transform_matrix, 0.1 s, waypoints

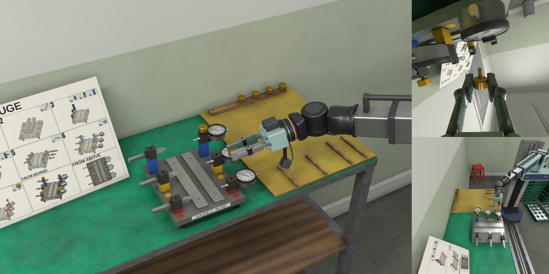R 617 -497 150, 95 -19 -23, 23 96 18, 24. Base. Camera 1103 341 926, -35 -72 -60, -89 45 -3
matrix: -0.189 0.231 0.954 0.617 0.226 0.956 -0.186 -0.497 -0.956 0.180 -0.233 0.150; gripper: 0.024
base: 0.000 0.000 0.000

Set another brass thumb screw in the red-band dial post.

matrix: -0.137 0.197 0.971 0.635 0.043 0.980 -0.192 -0.471 -0.990 0.015 -0.143 0.127; gripper: 0.000
